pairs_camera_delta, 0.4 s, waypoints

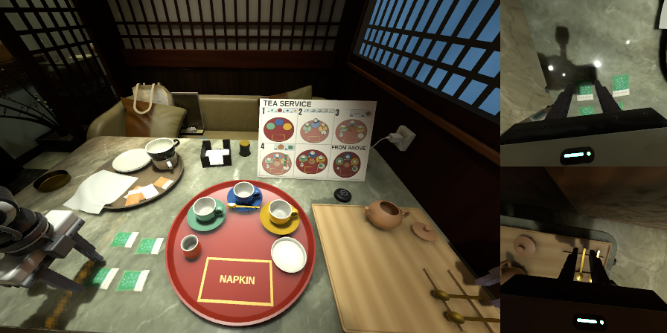R 526 271 391, 0 75 66, -4 66 -75, 28. L -397 256 439, 0 75 66, 5 -66 75, 55. Base. Camera 516, 0 -75 -66

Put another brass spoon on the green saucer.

R: position x=-1 y=+24 z=+17 rotation rx=+0.1 ry=+0.9 rz=+0.5 | L: position x=+0 y=+0 z=+0 rotation rx=-0.1 ry=+0.0 rz=+0.0 | base forward=+0 left=+0 turn_left=+0.0
